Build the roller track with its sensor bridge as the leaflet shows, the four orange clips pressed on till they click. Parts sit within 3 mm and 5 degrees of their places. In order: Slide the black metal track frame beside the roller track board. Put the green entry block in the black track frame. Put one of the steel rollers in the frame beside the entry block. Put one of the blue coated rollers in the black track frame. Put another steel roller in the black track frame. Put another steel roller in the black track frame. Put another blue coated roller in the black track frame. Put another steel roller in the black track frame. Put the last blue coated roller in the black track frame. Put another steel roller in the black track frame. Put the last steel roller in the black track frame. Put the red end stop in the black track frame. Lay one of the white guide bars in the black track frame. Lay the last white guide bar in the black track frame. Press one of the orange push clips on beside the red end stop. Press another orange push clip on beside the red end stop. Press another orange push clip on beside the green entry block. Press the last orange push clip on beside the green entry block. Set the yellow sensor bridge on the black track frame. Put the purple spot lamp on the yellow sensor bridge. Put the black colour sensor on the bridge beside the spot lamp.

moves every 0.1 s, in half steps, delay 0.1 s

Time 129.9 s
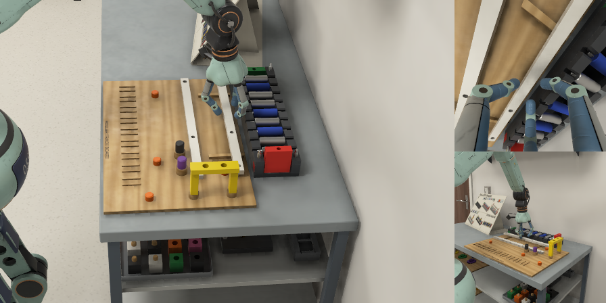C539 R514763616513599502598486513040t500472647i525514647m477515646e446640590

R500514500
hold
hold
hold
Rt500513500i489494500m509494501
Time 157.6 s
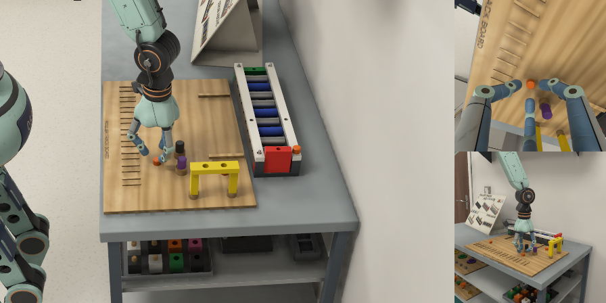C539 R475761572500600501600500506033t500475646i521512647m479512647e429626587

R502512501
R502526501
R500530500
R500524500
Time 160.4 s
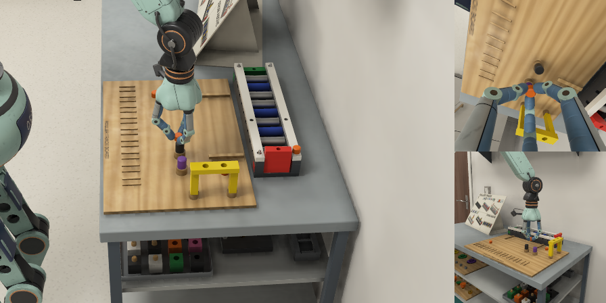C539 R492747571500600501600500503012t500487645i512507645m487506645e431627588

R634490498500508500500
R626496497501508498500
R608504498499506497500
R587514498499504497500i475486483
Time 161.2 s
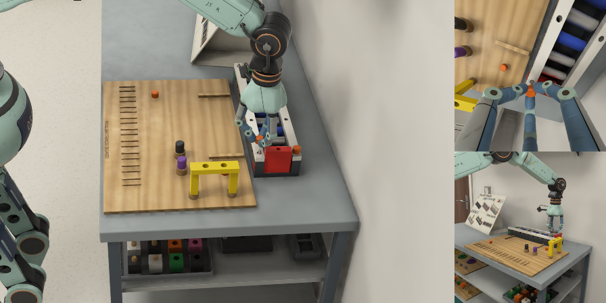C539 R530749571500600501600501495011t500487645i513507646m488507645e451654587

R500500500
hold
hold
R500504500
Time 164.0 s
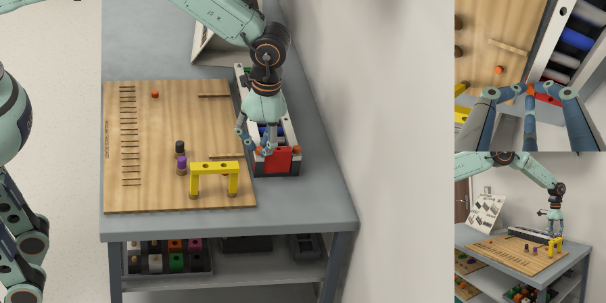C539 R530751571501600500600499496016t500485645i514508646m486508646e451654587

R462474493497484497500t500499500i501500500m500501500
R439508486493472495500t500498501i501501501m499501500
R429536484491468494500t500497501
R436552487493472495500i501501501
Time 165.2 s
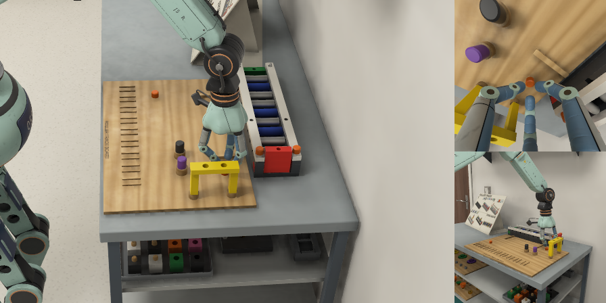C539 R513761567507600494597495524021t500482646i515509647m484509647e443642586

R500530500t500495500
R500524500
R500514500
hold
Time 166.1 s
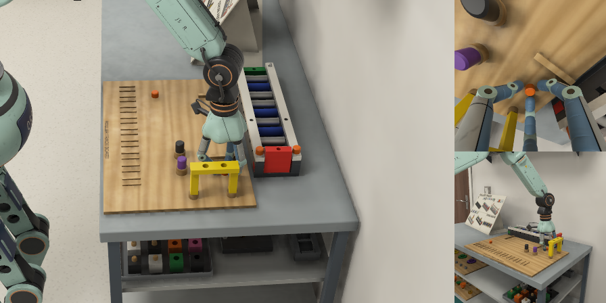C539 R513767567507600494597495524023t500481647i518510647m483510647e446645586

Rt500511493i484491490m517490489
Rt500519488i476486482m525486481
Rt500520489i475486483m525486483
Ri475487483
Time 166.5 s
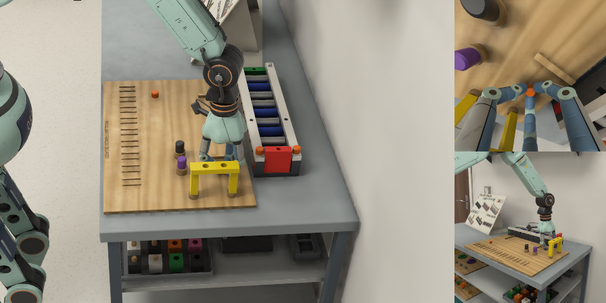C539 R512767567507600494597495524012t500487645i513506646m488506645e446645586

Rt500518490
R500498500
R502486501m525486483
R502470505501498503500
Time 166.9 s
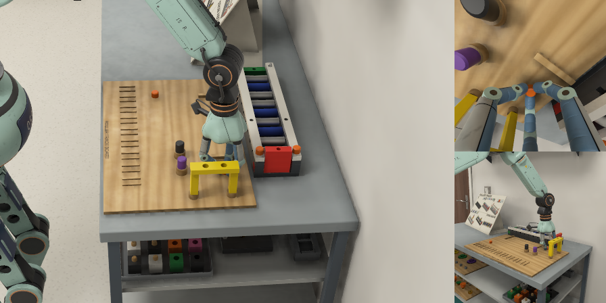C539 R513767567507600494597495524012t500487645i513507646m488507646e445644586

R506450524501492503500
R514438546499484502500
R523442576499474502500
R531456601501466503500
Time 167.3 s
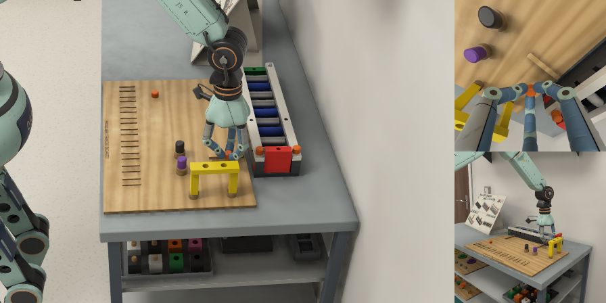C539 R514757572506600494595496530011t500487645i513507646m488507646e443640589

R536472616501460503500
R538482621501458503500
R537486623501458503500
R537486623503458503500
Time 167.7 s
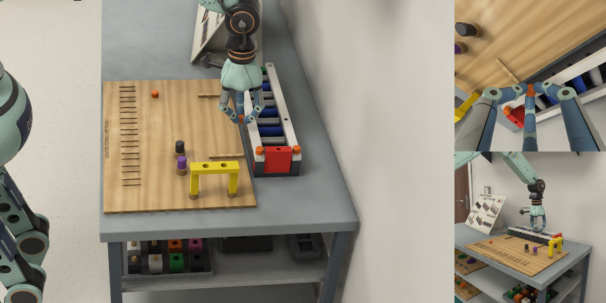C539 R522749599506600497581497559011t500487645i513507646m488506646e445641604

R536486620503458503500
R536488620501458503500
R537488623502458501500
R537488623502460501500
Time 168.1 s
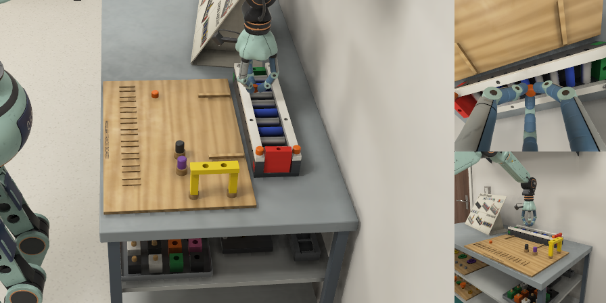C539 R530746626504600499558499581011t500487645i513507646m488506646e449650616

R535490617502460501500
R535496613502460501500
R529506594503468499500
R524514574503474499500
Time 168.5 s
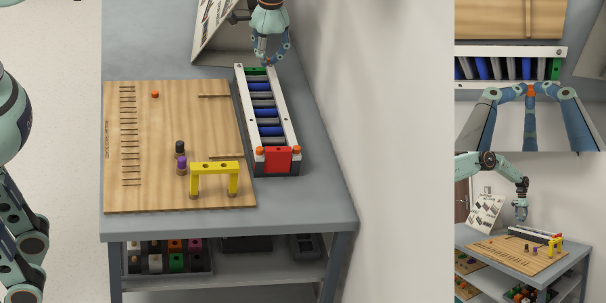C539 R536745648503600500535499594011t500487645i513507646m488506646e453661625

R516520545503484499500
R506522522502492501500
R501514507
hold
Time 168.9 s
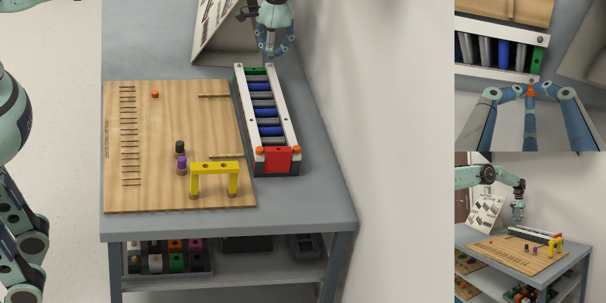C539 R540748660503600502522497598011t500487645i513507646m488506646e456676631

R503500499501500498500
hold
hold
hold
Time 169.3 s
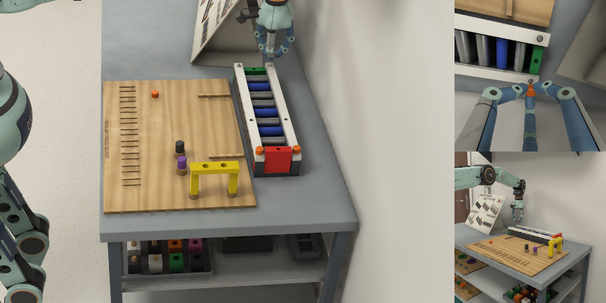C539 R540749660503600502522497598011t500487645i513507646m488506646e456676631

R498504499
R498510499501500498500
R498512499
R498512499501500498500i474487482m525487483
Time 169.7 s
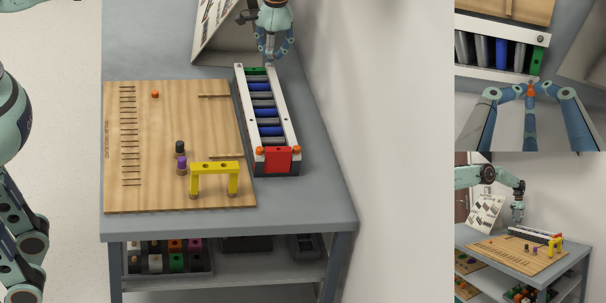C539 R540751660504600503522497598011t500487645i513507646m488506646e456675631

R500510500
R500510500501500498500
R500512500
R500512500
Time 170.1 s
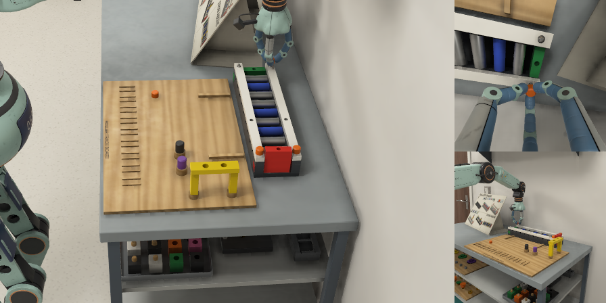C539 R540753660505600503522496598011t500487645i513507645m488506646e455673630

R500512500
R500510500
R500510500
R500506500
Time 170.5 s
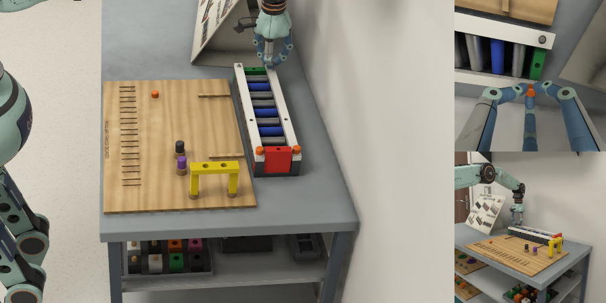C539 R540755660505600503522496598011t500487645i513507645m488507646e456674630

R500502500
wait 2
Rt500509496i486493493m514493493
Rt500499500i499500500m501500500
Rt500498500i502501500m498501500
Rt500496500i503502500m497502500
Rm498501499
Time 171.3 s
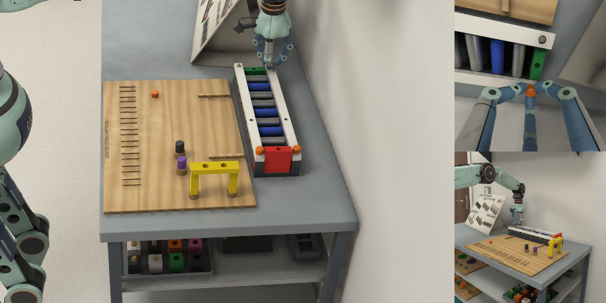C539 R540755660505600503522496598016t500485645i515508646m485508646e456674630

Rt500498500
hold
Ri502501500
R500494500
R500480500t500498500
R494466500t500499501m499501501
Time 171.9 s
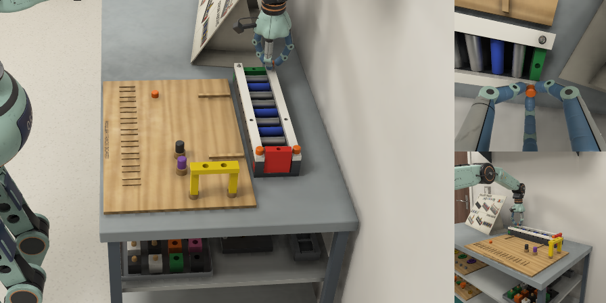C539 R540754660505600503522496598020t500483645i516509645m484508646e455673630

R483456495t500498501i501501501m498501501
R458462487499502502500t500498501
R425478477m499501500
R400494469499502504500
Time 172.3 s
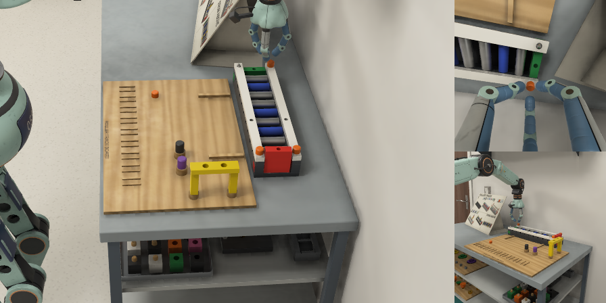C539 R535747658505600503522496597023t500481646i517510646m483509646e452662629

R387506464499504504500
R382516461499504504500t500499500
R380520461498502506500
R379520462498502506500
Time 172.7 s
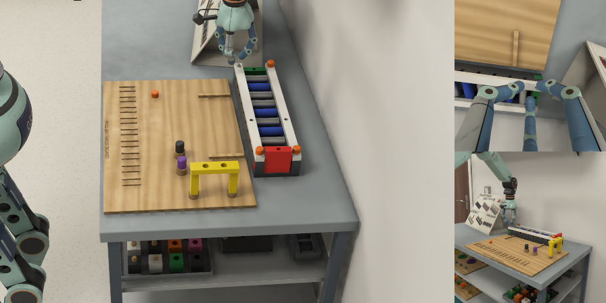C539 R512748651504600502525497597024t500480646i518510646m483510646e440638625

R381520463498502506500
R384522462498502506500
R387524464498504506500
R404528470
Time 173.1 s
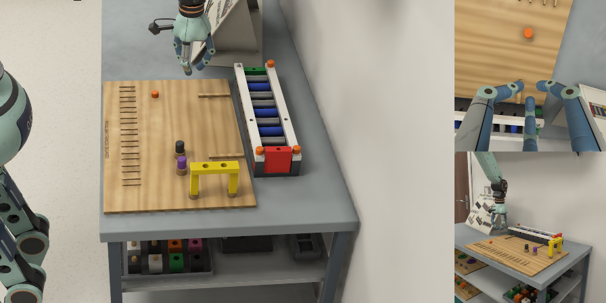C539 R484753641502600501527499596025t500479646i518510646m483510646e426624621

R423532476
R448534484
R471528491
R489520496499502502500
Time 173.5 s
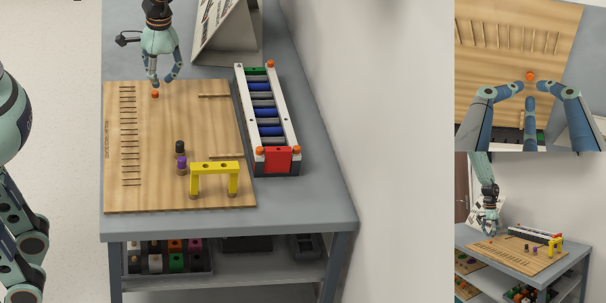C539 R469759637501600500528499596025t500479646i518510646m483510646e425623621

hold
R500502500
hold
hold
R500514500t500496500i504502500m496502500
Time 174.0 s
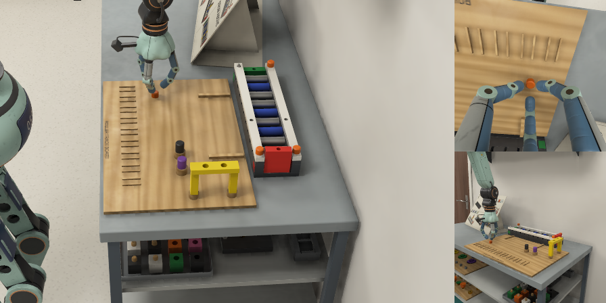C539 R468761636500600500528500596025t500479646i518510646m483510646e426623621

R500526500
R502528501i503502500m497502500
R500524500
R500514500
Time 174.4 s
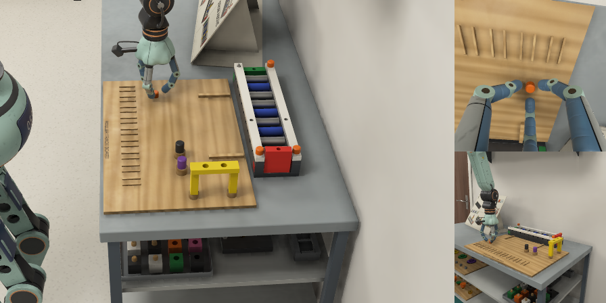C539 R468765637500600500528500596032t500476646i521512646m479512646e429626622

hold
hold
Rt500505500i495498500m505497500
Rt500511500i490494500m510494500
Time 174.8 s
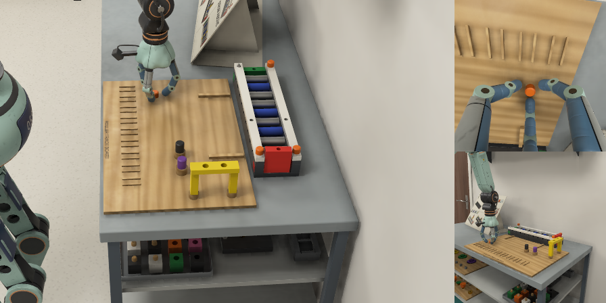C539 R468767637500600500528500596033t500476646i521512646m479512646e430627622

Rt500511500i490494500
Rt500502500i497498499m503499499
Rt500507496i490494494m510494494
Rt500514492i481489487m519489487
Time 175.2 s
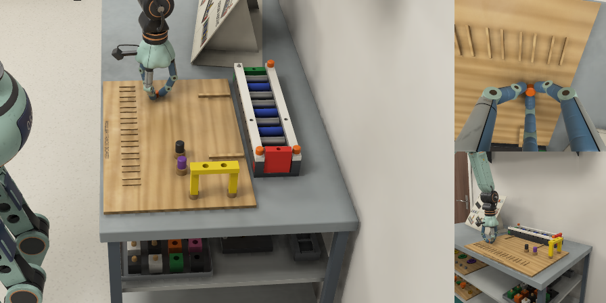C539 R468767637500600500528500596016t500484646i514508647m486508646e430627622

Rt500520489i475486483m525486483
Rm523487484
Ri477487484
hold
hold
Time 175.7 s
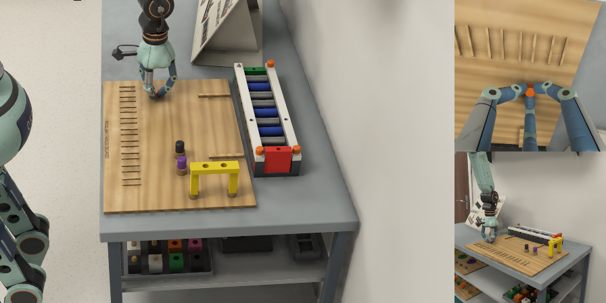C539 R468767637500600500528500596012t500486645i512507645m488506645e430627622

R502486501
R507470503
R530456512500498500500
R558448523
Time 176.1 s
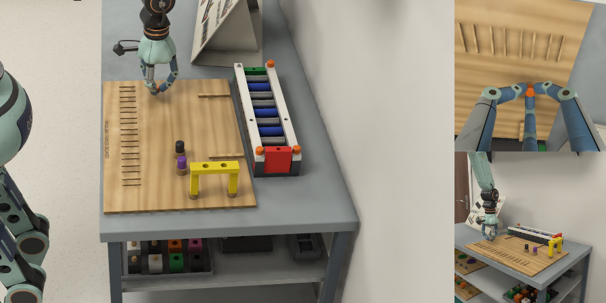C539 R471761638500600500528500596012t500486645i512507645m488506645e427625621

R585448534499498502500
R602454541499496502500
R610462544499496502500
R611466545499496502500
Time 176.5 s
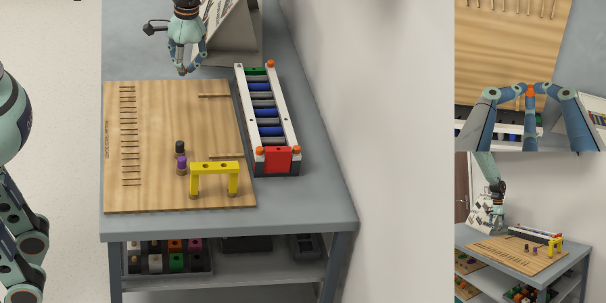C539 R488752645499600500526501597012t500486645i512507645m488506645e430627623

R610472544500496500500
R604478542i478486484m522488485
R589488536501498498500
R571500528500496500500
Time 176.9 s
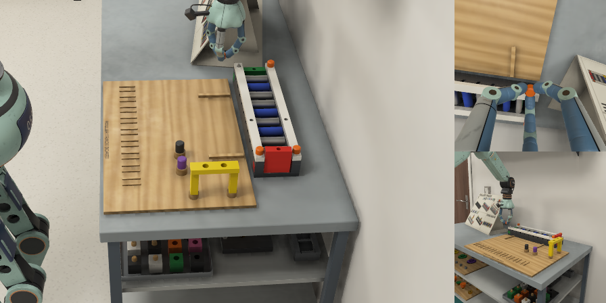C539 R511747654498600499524501597012t500486645i512507645m489506645e440639627

R545512518
R524518510
R509512504
hold
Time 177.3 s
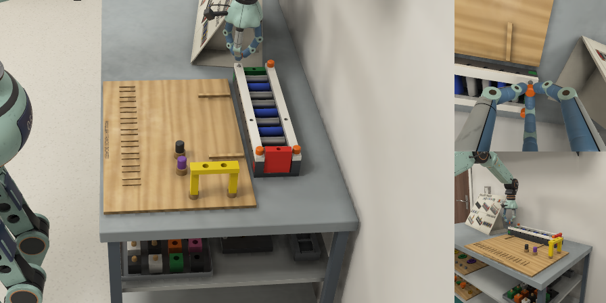C539 R520749657497600499522501598012t500486645i512507645m489506645e447651630

R500500500501500498500
hold
hold
R500504500
R500508500501500498500
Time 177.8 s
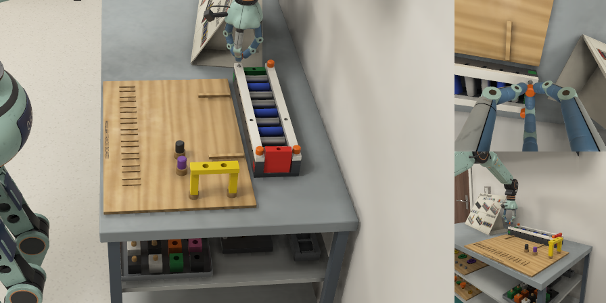C539 R520749657498600500522501598012t500486645i512507645m489506645e446651630

R500510500
R501510498
R501512498t500519489i478485485m521488486
R500512500
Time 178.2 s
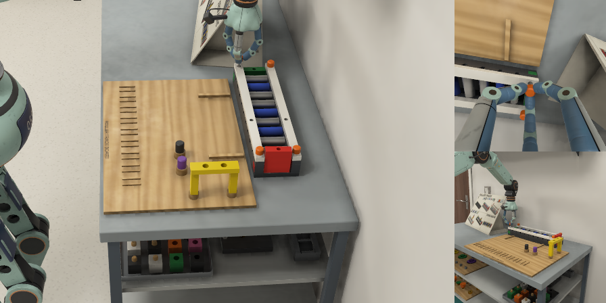C539 R520752657499600500522500598012t500486645i512507645m489506645e447651630

R500512500
R500510500
R500510500
R500512500
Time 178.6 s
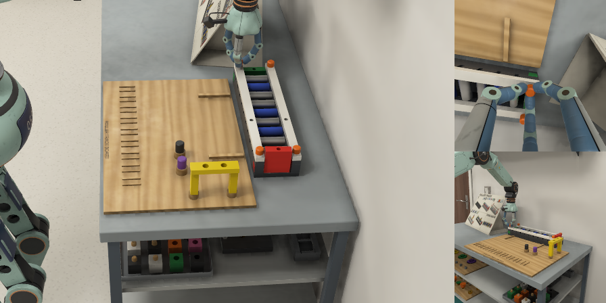C539 R520754657499600500522500598012t500486645i513506645m489506645e447652630

R500512500
R500508500
hold
R500502500
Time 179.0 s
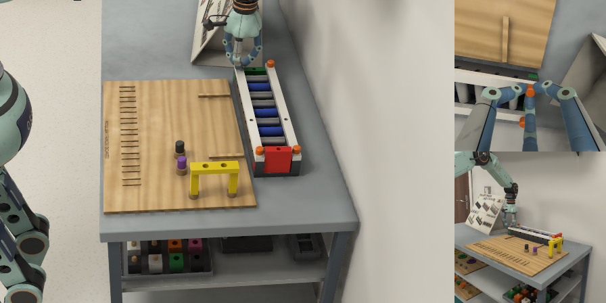C539 R520755657499600500522500598012t500486645i513506645m489506645e448653630

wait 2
Rt500510495i488492493m511493494
Rt500499500i499500500m501500500
Rt500498500i502501500m498501500
Rt500496500i503502500m497502500
hold
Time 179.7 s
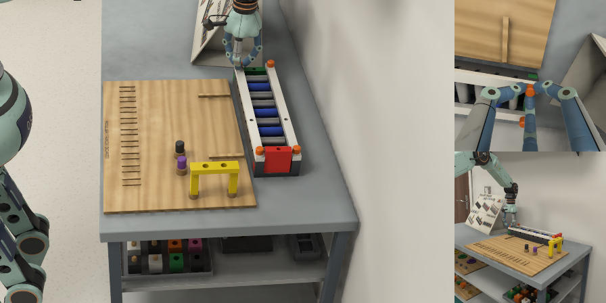C539 R520755657499600500522500598016t500484646i514507646m487507645e448653630

hold
hold
Ri502501501
R500494500
R500480500
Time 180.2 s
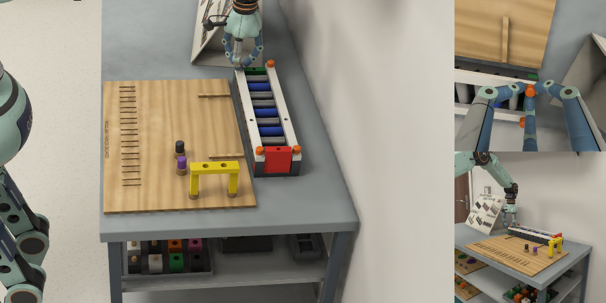C539 R520755657499600500522500598019t500482645i515508645m485508645e448653630

R499464491i502501500m499501500
R497450475500498500500t500499501i502501501m498501501
R494450446500494500500t500498501i501501501m497502501
R489460409500492500500t500498501i501501501
